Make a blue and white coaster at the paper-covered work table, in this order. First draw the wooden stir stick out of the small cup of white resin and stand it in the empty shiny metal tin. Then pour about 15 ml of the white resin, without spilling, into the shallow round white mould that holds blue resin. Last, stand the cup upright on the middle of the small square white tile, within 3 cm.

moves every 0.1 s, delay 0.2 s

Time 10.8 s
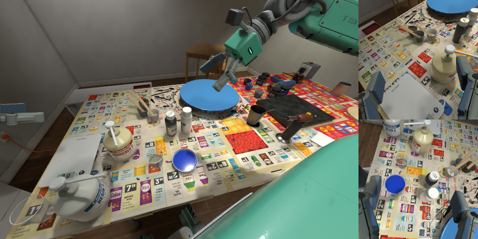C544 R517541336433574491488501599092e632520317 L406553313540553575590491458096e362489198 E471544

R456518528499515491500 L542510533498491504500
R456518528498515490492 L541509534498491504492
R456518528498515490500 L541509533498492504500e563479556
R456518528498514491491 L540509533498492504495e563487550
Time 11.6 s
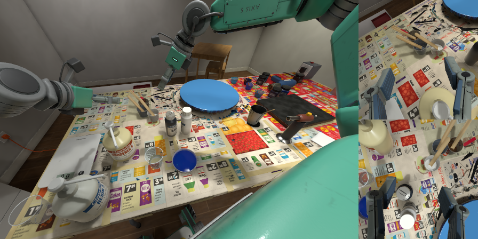C544 R481557360456590508528505596059e585494334 L438561339517561577598499479077e409468239 E471544

R455518527499514491500 L506500504
R457519526499514491494 L501499500500500500497
R462522523499512492500
R468526520499509494500
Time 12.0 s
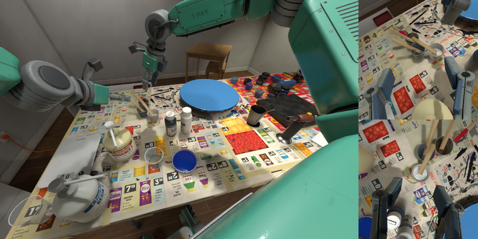C544 R463566372471595513546503589046e557495337 L442562342514562577598500482077e415469242 E471544

R477528514500506496500
R485527509500504498500
R493521505
R497513502
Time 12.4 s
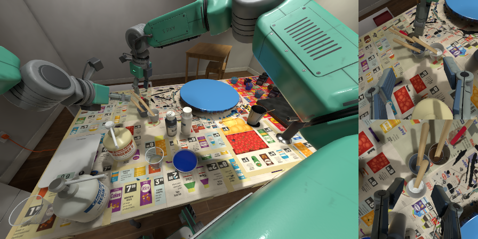C544 R453577379479597514555500584046e541503338 L442562342514562577598500482074e416468242 E471544

R499506500
hold
hold
hold
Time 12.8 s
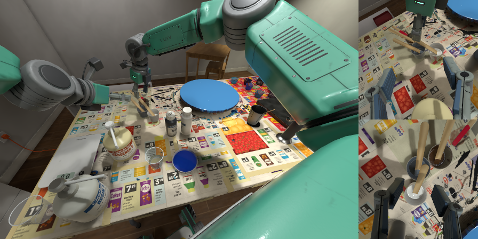C544 R452581380478597514555500583046e539506338 L442562342514562577598500482074e416468242 E471544

hold
hold
R500496497 L500497498
L499497497
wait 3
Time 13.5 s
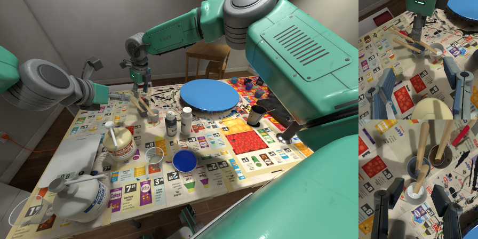C544 R452581379478597514555500583045e539505338 L442562342514562577598500482074e416468242 E471544

R499502500501500500497 L500498499
R499507502501500500493
R498515504500501500500
R498520507500502500491
R497523507
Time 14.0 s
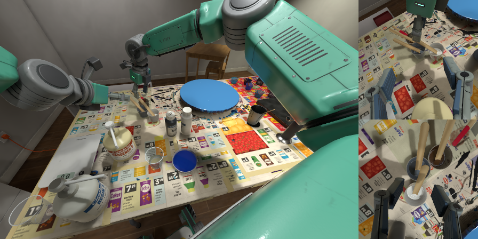C544 R452583380478597514555500583043e538507339 L442561342514562577598500482074e416468242 E471544

R496522506501501500500
R496519504
R497515502
R498509501
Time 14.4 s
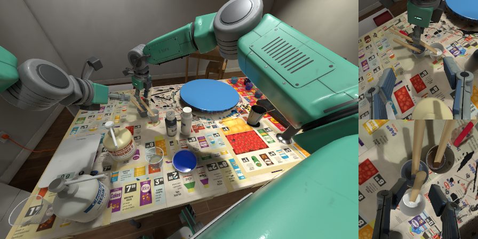C544 R450593383479597515557500582036e534514340 L442561342514562577598500482074e416468242 E471544

R499505499
R499501499
hold
hold
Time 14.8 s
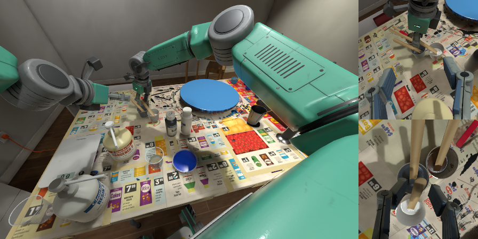C544 R450597384479597515557500582036e533516340 L442562342514562577598500482074e416468242 E471544

R500498499500500500464
hold
R500498498
hold
hold
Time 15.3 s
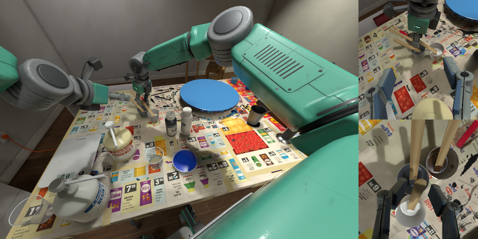C544 R449597384479597515557500582025e533517340 L442562342514562577598500482074e416468242 E471544

hold
R500497499
R500495500
R498491500
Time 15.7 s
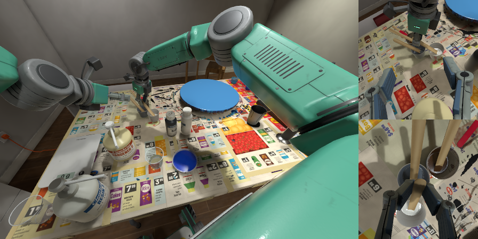C544 R449597384479597515557500582017e533516340 L442562342514562577598500482074e416468242 E471544

R496486501
R495480502
R494476503
R494474503
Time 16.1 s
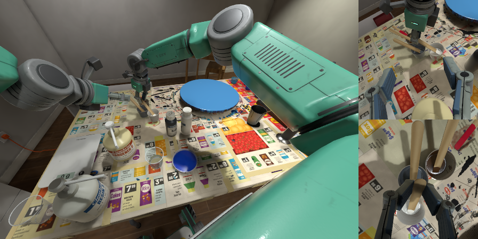C544 R448592385479597515557500582017e532515339 L442562342514562577598500482074e416468242 E471544

R494473503
R496473502
R497478500
R498485500
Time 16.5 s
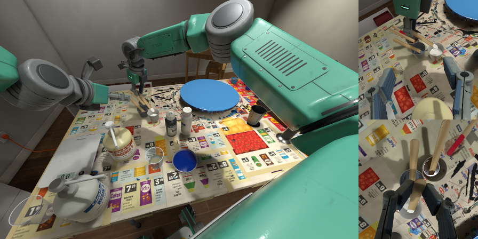C544 R446582387479597515557500582017e530513338 L442562342514562577598500482074e416468242 E471544

R499492499
hold
hold
R501499499
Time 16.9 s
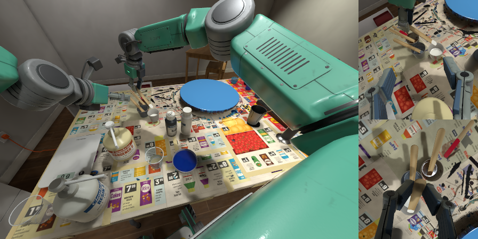C544 R445578387479597515557500582017e530512337 L442562342514562577598500482074e416468242 E471544

hold
hold
hold
R501499499
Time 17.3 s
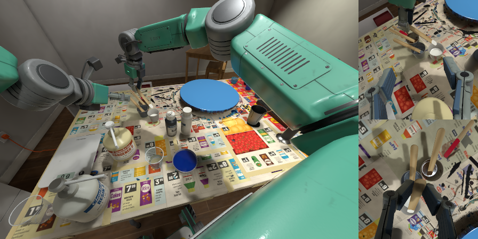C544 R445578387479597515557500582017e530512337 L442562342514562577598500482074e416468242 E471544

hold
hold
hold
R505496500501501500500
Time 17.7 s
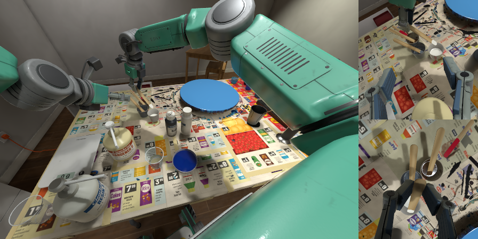C544 R445579387479597515557500582017e530512337 L442562342514562577598500482074e416468242 E471544

R511492503501502500500
R522485509502504501500
R532480513503506502500
R540475517505508503500
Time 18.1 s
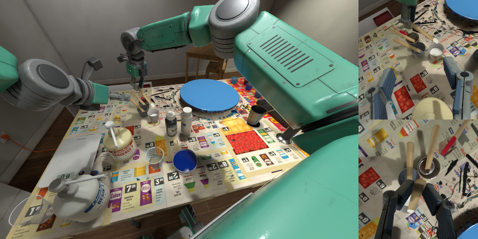C544 R450576389479596517559499580017e534509338 L442562342514562577598500482074e416468242 E471544

R542475517505508502500e533479501
R528483511503505501500 Le493505503
R511492503 Le485508503
Le479511503
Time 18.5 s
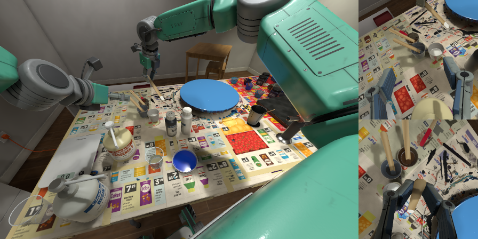C544 R464568396478594525567496574017e548500338 L442561342514562577598500482074e415468242 E471544

L498499499e477512503
Le476514503
L500498498501500500500e474516503
Le472519503
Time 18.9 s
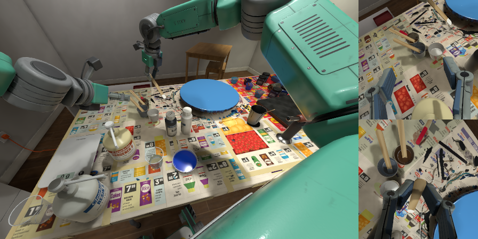C544 R464568396478594525567496574017e548500338 L442561342514562577598500482074e406472242 E471544

L500499499e469522504
Le467526504
L500498499e465531504
Le464537504
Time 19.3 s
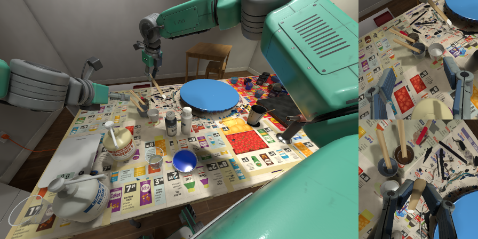C544 R464568396478594525567496574017e548500338 L442562342514561578598500482074e394480243 E471544

R504497500501501500500 L500499499e469538505
R521490508502505501500 L503502502500499500500e484528509
R540483516504508502500 L509504506501497500500
R551481522506509503500 L519509513501494500500
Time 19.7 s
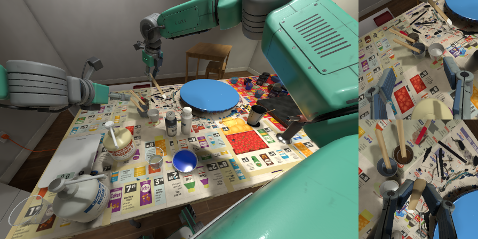C544 R468567397479594527569495572017e551499338 L443562342514562577598500483074e383493244 E471544

R554487522506510503500 L526516520501491500500
R553490523506510503500 L531522526501488500500
R553491523505510503500 L533525529501487500500
R553490523506510502500 L531528527501488500500
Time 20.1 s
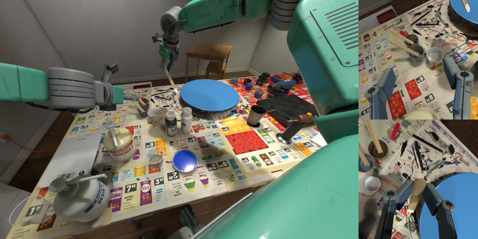C544 R488561406479590537578493562017e568494337 L451569350505561579600500494074e392499256 E471544

R553490522506511502500 L525530523502490500500
R552490521506511502500 L517535519502491500500
R551490521506510503500 L511537515501493500500
R551489522506510503500e526501494 L506536512501495500500
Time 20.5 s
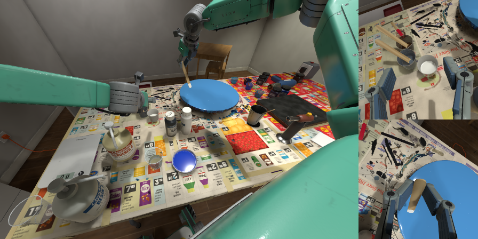C544 R510558416481586547587492549017e582493334 L462582360492560579600500509074e406511269 E471544

R552490522506510502500e524502494 L504531509501496500500
R551489522506511502500 L502522506500497500500
R552490522506511502500 L501512503500498500500
R552489522507510503500 L500505501
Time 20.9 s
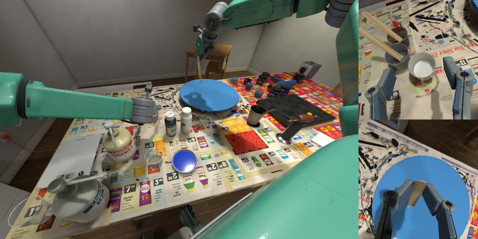C544 R531555425485582556593492535017e593494331 L464595365487560579599500516074e413522274 E471544

R552490521507510502500
R552490521506510502500
R552490522506511502500
R553490522506511503500
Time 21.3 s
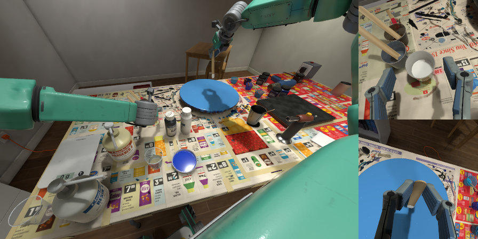C544 R552552435491576565598493521017e602497329 L464597366487560579599500516074e414523275 E471544

R553490522507510503500
R552489521507510503500
R551490521506510502500
R547491519505510502500
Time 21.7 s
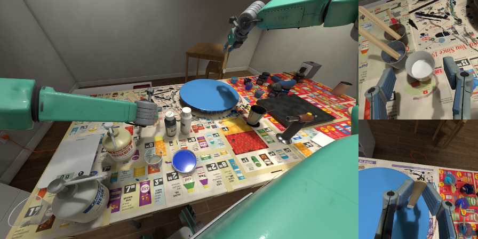C544 R574549445498570572600497506017e609501327 L464597366487560579599500516074e414523275 E471544

R540492516505508502500
R529493511504506501500
R517494506503504500500
R507495501
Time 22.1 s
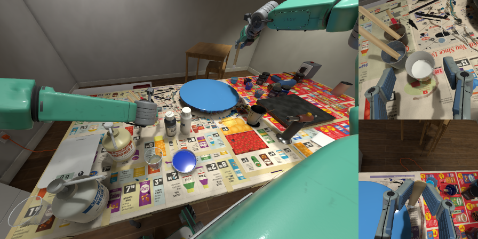C544 R591546452504565576600500495017e610504328 L464597366487560579599500516074e413523275 E471544

hold
hold
hold
hold
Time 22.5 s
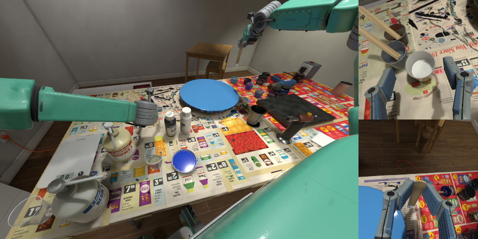C544 R593546453505564576600499493017e610505328 L464597366487560579599500516074e413523275 E471544

R499498498
R498498497
R498497496
hold
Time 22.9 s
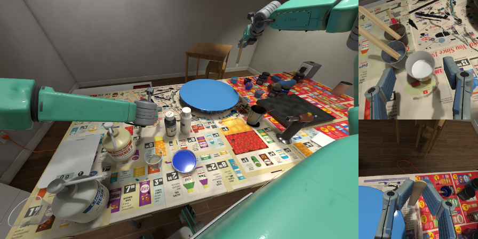C544 R593546453505564576600499493017e610505328 L464597366487560579599500516074e413523275 E471544

hold
R499498498
hold
L499501499
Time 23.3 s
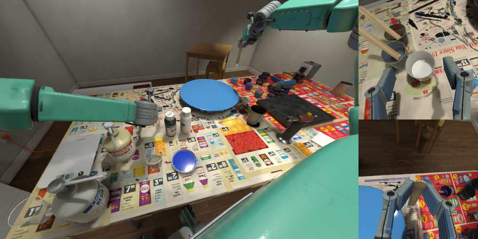C544 R592545453506564576600499493017e610504328 L464597366487560579599500516074e413523275 E471544

L499507500
L499515502
L499522506
L498524509
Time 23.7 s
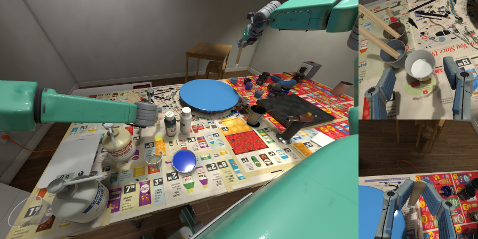C544 R592545453505564576600499493017e610504328 L464600366487560579599500516074e414525275 E471544

L497520511
L497516512
L498513512
L498511510
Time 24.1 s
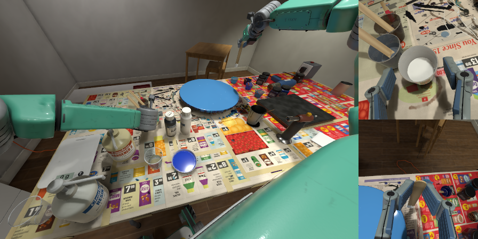C544 R592545453506564576600499493017e610504328 L463610371487560579599500516074e417534277 E471544

L498507507
L499504504
hold
hold
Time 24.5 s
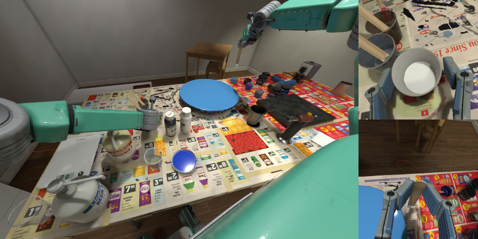C544 R592545453505564576600499493017e610504328 L462614375487560579599500516074e419538278 E471544

L499498498500500500482
hold
hold
hold
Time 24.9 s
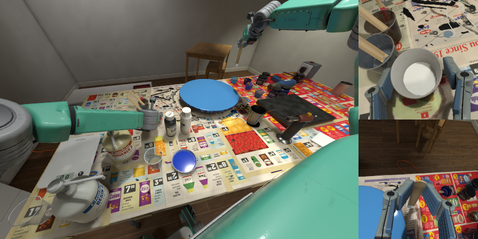C544 R592545453505564576600499493017e610504328 L462614375487560579599500516073e419538278 E471544

hold
hold
L499497499500500500496
L499495499
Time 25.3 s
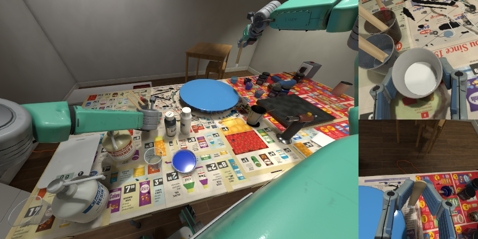C544 R592545453505564576600499493017e610504328 L462614375487560579599500516058e419538278 E471544

L499490499
L500482497
L500473496
L501463494e498474497
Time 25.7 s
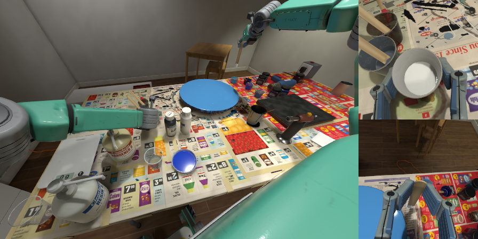C544 R592545453505564576600499493017e610504328 L462610375487560579599500516057e419536277 E471544

L501455492e497469496
L499450489e493466493
L495448486e490465491
L491450481e486463487
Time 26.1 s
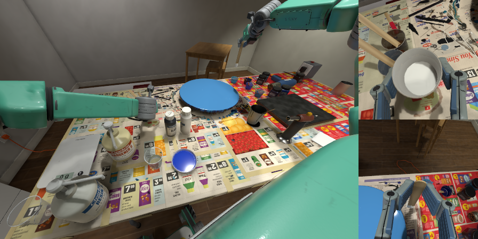C544 R592545453505564576600499493017e610504328 L462593372487560579599500516057e415522275 E471544

L488452478
L484454475
L482455474
L483459475
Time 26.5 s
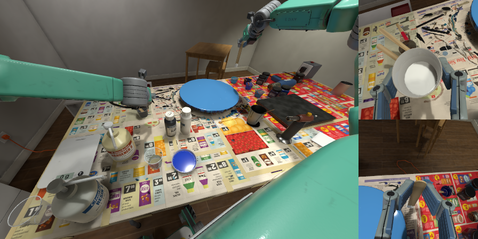C544 R592545453505564576600499493017e610504328 L458574364487560579599500516057e407507268 E471544

L485465478
L489474484
L492483490500500500500
L496492495
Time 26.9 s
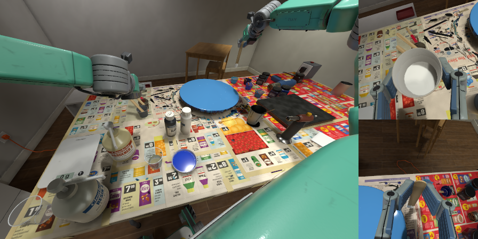C544 R592545453505564576600499493017e610504328 L452560356487560579599500516057e400496260 E471544

L499496497
hold
hold
hold
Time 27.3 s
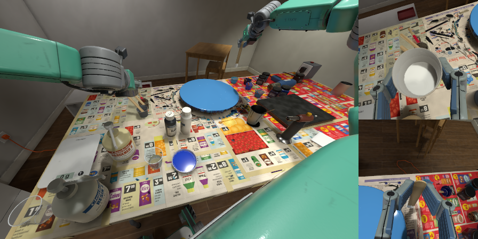C544 R592545453505564576600499493017e610504328 L452558355487560579599500516057e399495259 E471544

B499498500
B497493499
B494485499
B490478498
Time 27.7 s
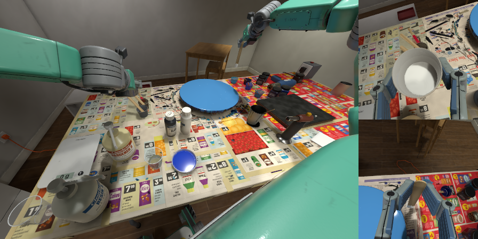C544 R593545453506564576600499493017e611504328 L452558355487560579599500516057e400495259 E471544

R504501499500500501500 B487472497
B485466496
B483460496
B481455496
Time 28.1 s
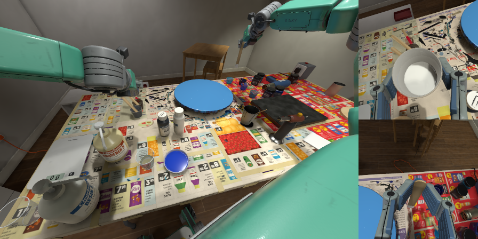C544 R594545453505564576600500493017e612505329 L453558355487560579599500516057e401495260 E471544

B478451496
B476446495
B474442494
B473438494
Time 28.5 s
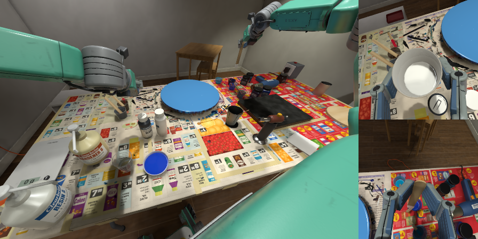C544 R593545453505564576600500493017e611505329 L453559355487560579599500516057e401495260 E471544

B472435494
B471433493
B470431493
B469430493
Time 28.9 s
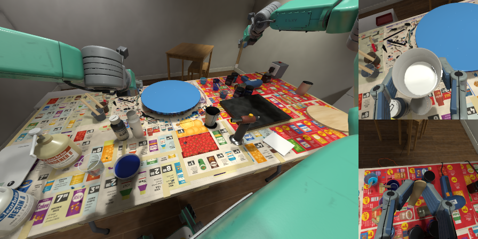C544 R593546453505564576600500493017e611505329 L452558355487560579599500516057e400495259 E471544

B468429493
B468429493
B469429493
B470431493
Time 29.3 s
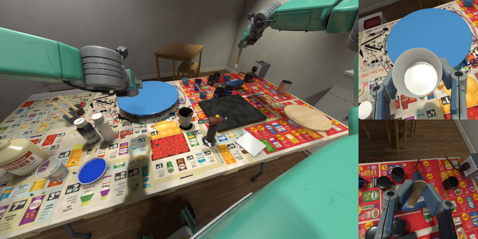C544 R593546453505564576600500493017e610505328 L452558355487560579599500516057e400495259 E471544

B471433493
B471435494
B473438494
B474442494
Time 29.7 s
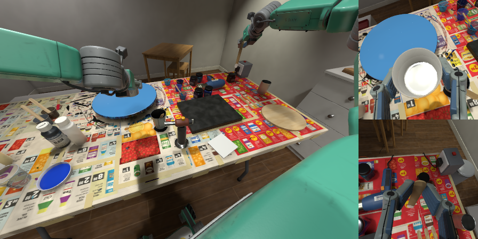C544 R592546453505564576600500493017e610504328 L452558355487560579599500516057e399495259 E471544

B477446495
B478451495
B481456496
B483461496
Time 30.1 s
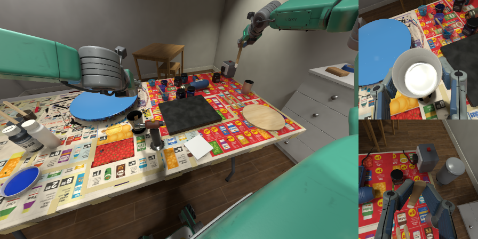C544 R592546453505564576600500493017e609504328 L451558355487560579599500516057e398495258 E471544

B486467497
L498499499 B488473497
R498497497 B491479498
B493485498
